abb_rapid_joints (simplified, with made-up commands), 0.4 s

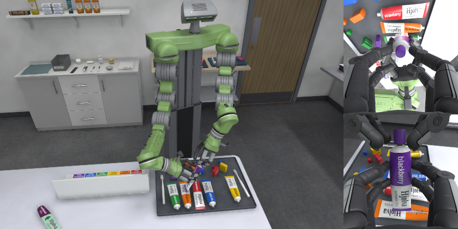R joints 34 9 54 34 119 -143 50, 553 -266 147, 22 86 -47, 97 -22 5, 31, tips 18 -23 146, 18 23 146, -18 26 146, -18 -26 146. L joints -34 49 21 46 70 -128 -115, 553 -245 211, -7 -45 -89, 93 -36 10, 27, tips 18 21 146, 18 -21 146, -18 -20 146, -18 20 146. Torso joints 790. Base. Camera 1247 -691 1005, -77 34 -55, 41 91 -1
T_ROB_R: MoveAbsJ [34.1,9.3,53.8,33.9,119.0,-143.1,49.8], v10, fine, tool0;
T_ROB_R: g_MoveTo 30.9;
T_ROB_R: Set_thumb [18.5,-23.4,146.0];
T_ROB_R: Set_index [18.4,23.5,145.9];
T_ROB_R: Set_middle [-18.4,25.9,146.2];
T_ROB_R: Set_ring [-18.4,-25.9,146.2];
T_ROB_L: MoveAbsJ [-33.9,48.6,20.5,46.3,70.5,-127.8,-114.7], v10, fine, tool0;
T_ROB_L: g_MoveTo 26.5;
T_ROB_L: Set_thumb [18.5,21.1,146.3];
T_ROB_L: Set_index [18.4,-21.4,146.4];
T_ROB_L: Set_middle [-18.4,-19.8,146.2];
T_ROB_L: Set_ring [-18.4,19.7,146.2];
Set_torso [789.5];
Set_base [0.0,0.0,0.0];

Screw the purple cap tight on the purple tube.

T_ROB_R: MoveAbsJ [34.3,7.7,54.2,35.7,118.3,-141.5,49.0], v20, fine, tool0;
T_ROB_R: g_MoveTo 16.4;
T_ROB_R: Set_thumb [18.5,-13.1,142.7];
T_ROB_R: Set_index [18.4,7.4,140.6];
T_ROB_R: Set_middle [-18.4,7.3,140.1];
T_ROB_R: Set_ring [-18.4,-7.0,140.0];
T_ROB_L: MoveAbsJ [-32.4,50.2,25.0,35.3,68.3,-121.4,-70.1], v150, fine, tool0;
T_ROB_L: g_MoveTo 26.1;
T_ROB_L: Set_thumb [18.8,21.0,146.3];
T_ROB_L: Set_index [18.4,-22.0,146.4];
T_ROB_L: Set_middle [-18.4,-20.7,146.6];
T_ROB_L: Set_ring [-18.4,21.0,146.4];
